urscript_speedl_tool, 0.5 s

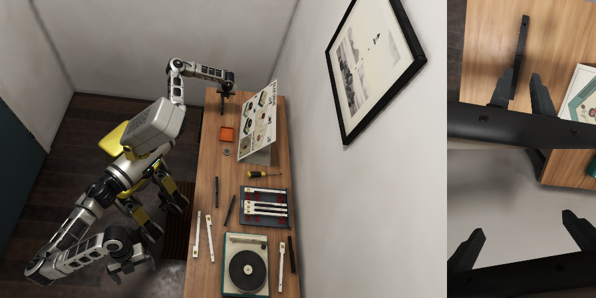R -180 1089 133, 23 91 -36, 93 -9 37, 110. L 157 1304 1154, 2 97 25, 100 0 -8, 25. Base. Camera 1404, 10 85 51, 99 -11 0

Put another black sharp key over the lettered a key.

speedl(in_tool([0.000, 0.000, 0.000, 0.00, 0.00, 0.00]), a=5) # right
rq_move(0) # right
speedl(in_tool([0.021, -0.012, 0.050, 0.03, 0.01, -0.05]), a=5) # left
rq_move(196) # left
set_base([0.000, 0.000, 0.000])
